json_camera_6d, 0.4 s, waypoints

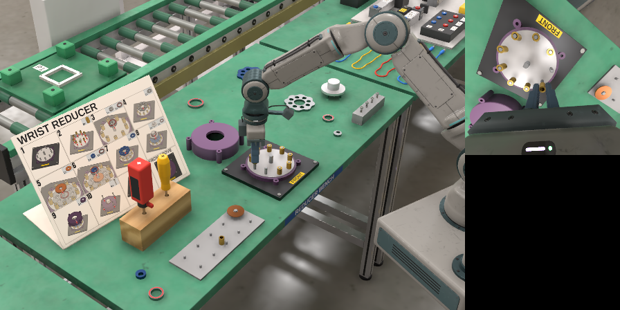R 62 3 1822, 1 81 59, 1 59 -81, 13. Base. Camera 1152, 0 -81 -59
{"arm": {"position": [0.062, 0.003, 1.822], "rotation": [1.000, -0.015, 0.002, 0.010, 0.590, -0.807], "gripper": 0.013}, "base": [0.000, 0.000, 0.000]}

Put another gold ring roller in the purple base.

{"arm": {"position": [0.062, 0.008, 1.826], "rotation": [1.000, -0.014, 0.003, 0.011, 0.591, -0.807], "gripper": 0.000}, "base": [0.000, 0.000, 0.000]}
